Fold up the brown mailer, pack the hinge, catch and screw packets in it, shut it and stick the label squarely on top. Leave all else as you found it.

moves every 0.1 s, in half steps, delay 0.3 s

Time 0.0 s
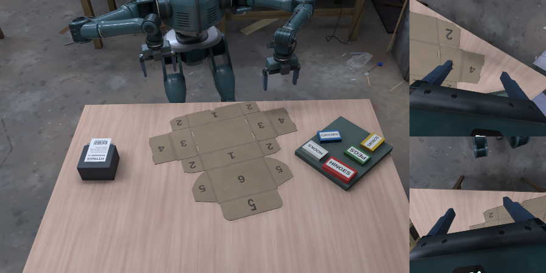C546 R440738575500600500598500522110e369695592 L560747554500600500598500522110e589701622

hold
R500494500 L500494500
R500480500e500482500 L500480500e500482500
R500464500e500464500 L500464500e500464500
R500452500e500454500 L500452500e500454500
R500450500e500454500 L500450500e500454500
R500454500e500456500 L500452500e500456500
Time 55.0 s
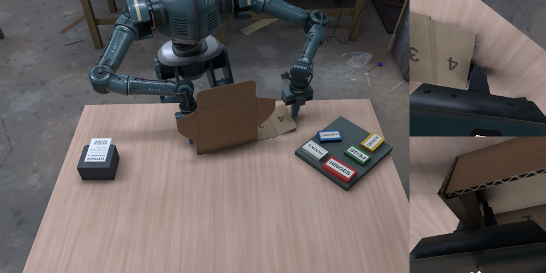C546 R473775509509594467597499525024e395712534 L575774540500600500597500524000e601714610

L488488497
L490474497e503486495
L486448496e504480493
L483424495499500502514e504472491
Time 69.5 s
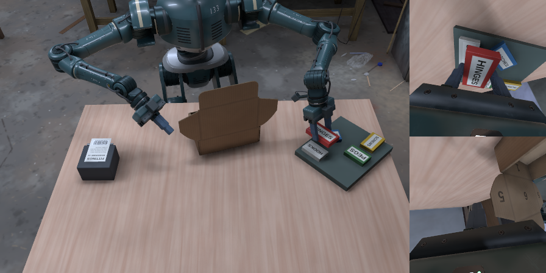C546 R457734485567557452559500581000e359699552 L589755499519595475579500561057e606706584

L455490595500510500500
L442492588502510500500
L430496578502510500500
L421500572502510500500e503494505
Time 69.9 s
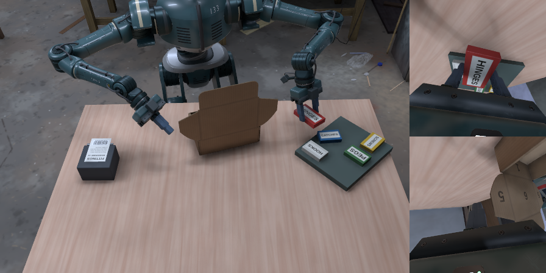C546 R457734485567557452559500581000e359699552 L580752519517595473584500555057e612703598

L414500552502510500500e493506472
L403498526500512500500e480522435
L400500499500512500500e467528408
L400500478500510500500
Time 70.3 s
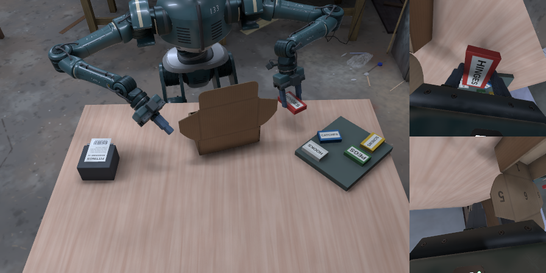C546 R457734485567557452559500581000e359699552 L567751534516595473587500549057e612702601

L400500468502510500500
L401500466500510502500
L401498466500510502500e427510406
L400498468500510500500e426488410
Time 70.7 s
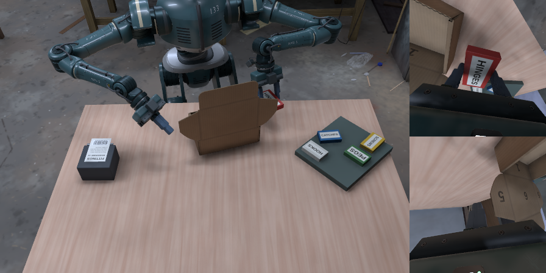C546 R457734485567557452559500581000e359699552 L546751535513595472591500542057e606708583

L400500468500512500500e422486419
L400500468500512502500e420480429
L401500466500510502500e417472435
L403502467498510500500
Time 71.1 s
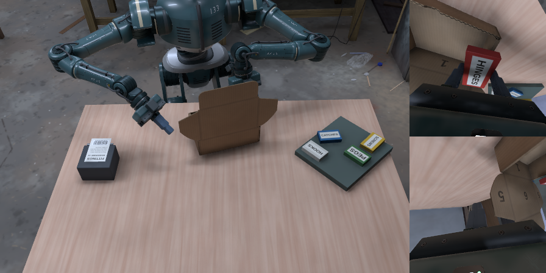C546 R457734485567557452559500581000e359699552 L524751528511595472594500535057e590710561

L418526474498510500500
L444560483500506502500
L471588490
L491600496
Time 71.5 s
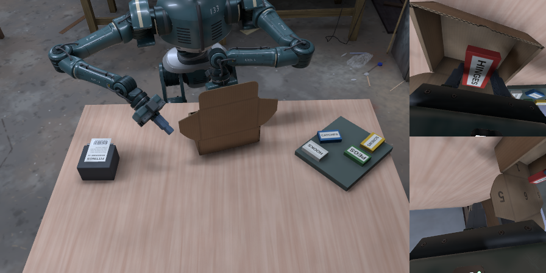C546 R457734485567557452559500581000e359699552 L503751520509595471596500528057e572706547

L498584500e498538512
L502552502e499516506
L502524500e499508504
L502512500
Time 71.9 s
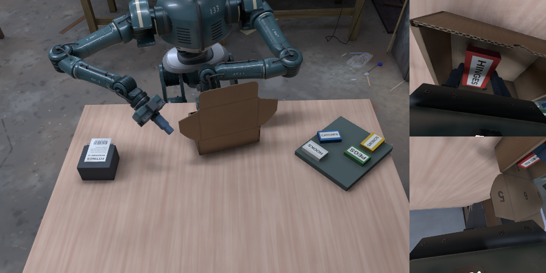C546 R457734485567557452559500581000e359699552 L495768517508595470597500525057e564715546

hold
L500502500
hold
hold
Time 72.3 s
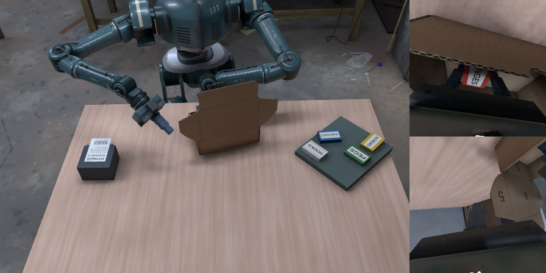C546 R457734485567557452559500581000e359699552 L495776518508595470597500525057e564718547

L500500500500500500511
hold
hold
hold
L500490500
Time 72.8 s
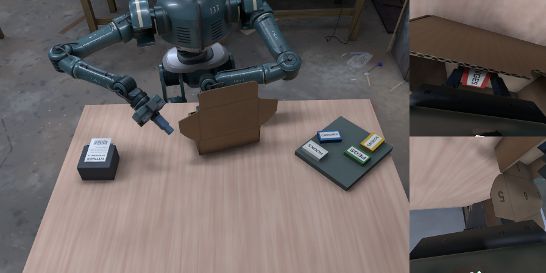C546 R457734485567557452559500581000e359699552 L495776518508595470597500525061e564718547

L500454500
L500418500
L502402500
L509410506500498500500e508450489
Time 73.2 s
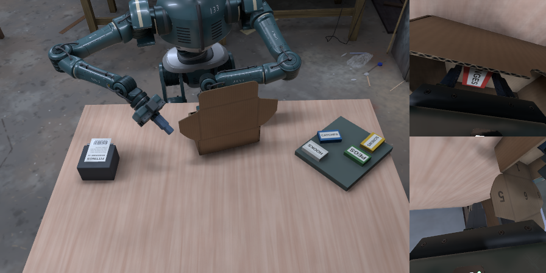C546 R457734485567557452559500581000e359699552 L495775518508595470597500525068e564717547

L540434522502486502500e535466507
L572460539505474505500e564486527
L593482543505468505500
L599496538505468505500
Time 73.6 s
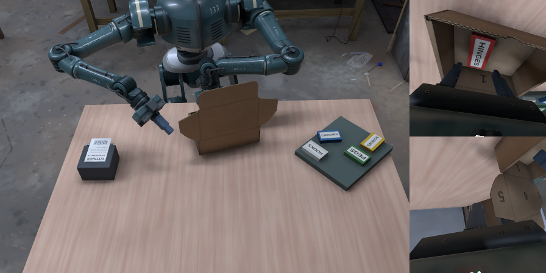C546 R457734485567557452559500581000e359699552 L496756518507595470597501526068e565708545

L599502536507468505500
L601502536507468505500
L601502536505468507500
L599502536505468507500
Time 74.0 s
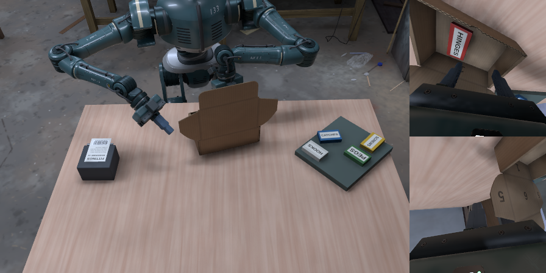C546 R457734485567557452559500581000e359699552 L516751527509597476588504548068e586708557

L597500535505470505500e569482595
L597502533505468505500e560474599
L602502522505466505500e551478602
L603506506507466507500e535482590
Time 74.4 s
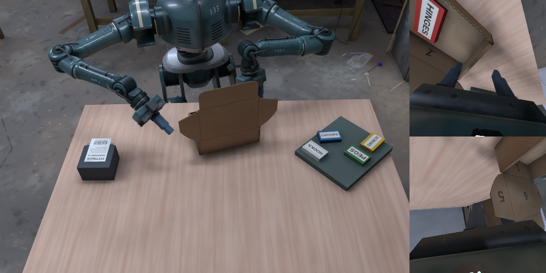C546 R457734485567557452559500581000e359699552 L535751534509598481575506566068e599707571

L600508481507466507500
L594510459507466507500
L585512443505466505500
L579514432505466505500
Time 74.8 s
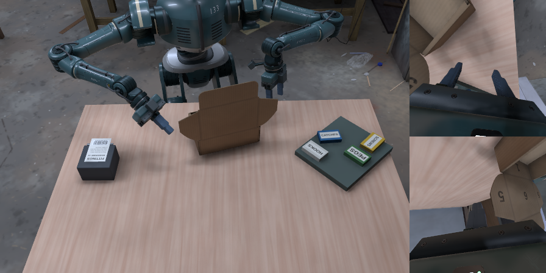C546 R457734485567557452559500581000e359699552 L557751539509599487557506582068e610702593

L575514427505468505500
L574514427505470505500
L575514427503470505500
L575514427503470507500
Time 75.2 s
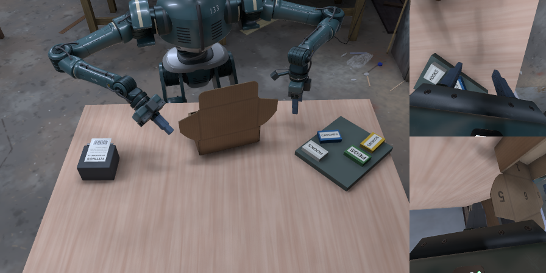C546 R457734485567557452559500581000e359699552 L576754528506600494534504594068e611702596

L576514425503468507500e476504444
L566512432503472505500e473500442
L539506459502484500500
L511502486
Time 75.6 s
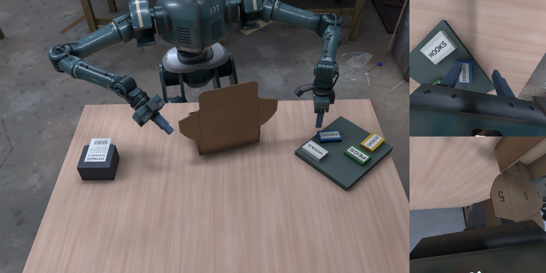C546 R457734485567557452559500581000e359699552 L593757513502600498511501599068e608704587

hold
hold
hold
L500504500500500500496
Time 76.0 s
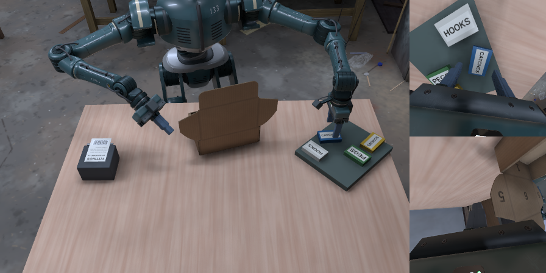C546 R457734485567557452559500581000e359699552 L602759504500600501497499600068e604704579

L499526504500498500500
L500548508
L501552506500498500500
L500544502500498500496
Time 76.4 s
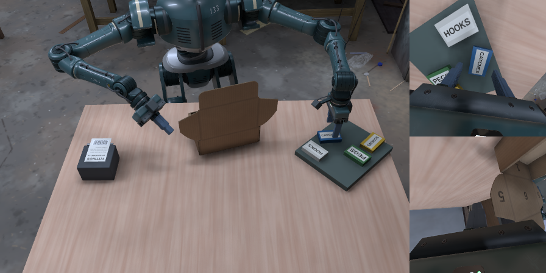C546 R457734485567557452559500581000e359699552 L602759504500600500497500600064e604705579

L498530500
L500518500500500500496
L500508498
hold
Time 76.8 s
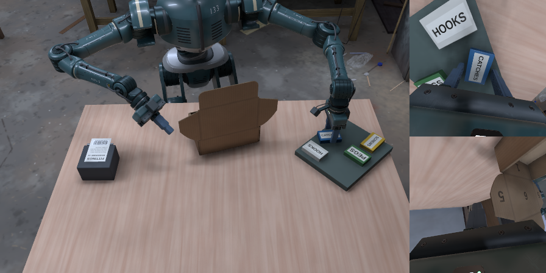C546 R457734485567557452559500581000e359699552 L602770505500600501496500600060e604709579

hold
L500500500500500500496
hold
L500500500500500500496
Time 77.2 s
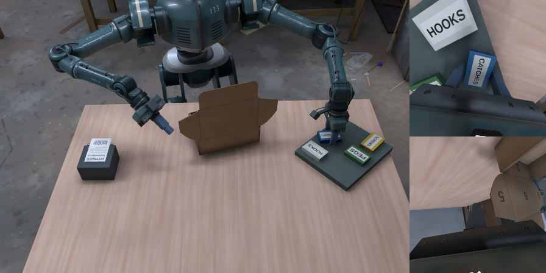C546 R457734485567557452559500581000e359699552 L602772505500600500496500600056e603709579

hold
L498500502500500500496
hold
L500500500500500500496
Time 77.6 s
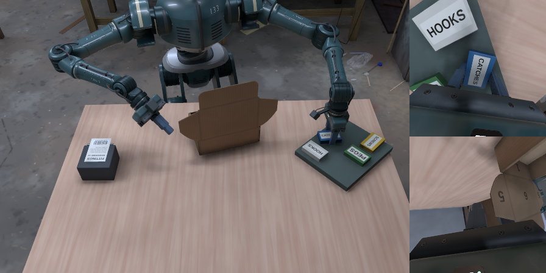C546 R457734485567557452559500581000e359699552 L602772505500600500496500600050e603709579

hold
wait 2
L487458512500502500500
L473422525500504500500
L455422542500516500500
